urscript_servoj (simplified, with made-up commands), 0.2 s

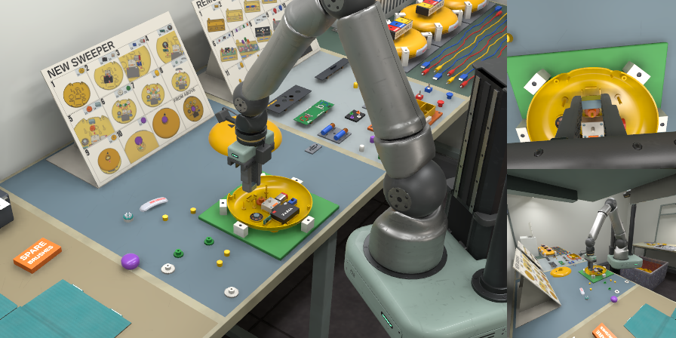R joints 62 22 2 127 -3 31 1, 232 -345 59, -1 -1 -100, -86 -51 1, 23. Torso joints 486. Base. Camera 764 989 1112, -30 -76 -58, -93 37 0
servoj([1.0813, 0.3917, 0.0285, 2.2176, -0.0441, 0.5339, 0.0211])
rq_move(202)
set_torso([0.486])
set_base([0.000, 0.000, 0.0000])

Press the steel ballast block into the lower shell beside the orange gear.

servoj([1.0822, 0.4086, 0.0339, 2.2234, -0.0278, 0.5093, 0.0287])
rq_move(255)
set_base([0.000, 0.000, 0.0001])
